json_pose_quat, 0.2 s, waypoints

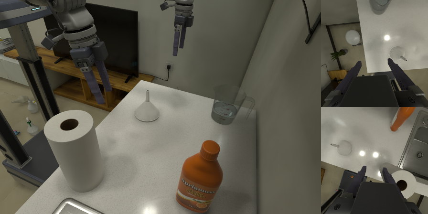R 708 -244 1171, 20 6 -98, 25 -97 -1, 49. L 794 170 1165, 0 0 -100, 0 -100 0, 80. Camera 990 -594 1479, -25 74 -63, 93 36 6
{"right": {"position": [0.708, -0.244, 1.171], "rotation": [0.016, -0.987, -0.123, -0.103], "gripper": 0.049}, "left": {"position": [0.794, 0.170, 1.165], "rotation": [0.000, 1.000, 0.000, -0.001], "gripper": 0.080}}

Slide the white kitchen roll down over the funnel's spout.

{"right": {"position": [0.701, -0.308, 1.167], "rotation": [0.013, -0.988, -0.123, -0.092]}, "left": {"position": [0.793, 0.170, 1.166]}}
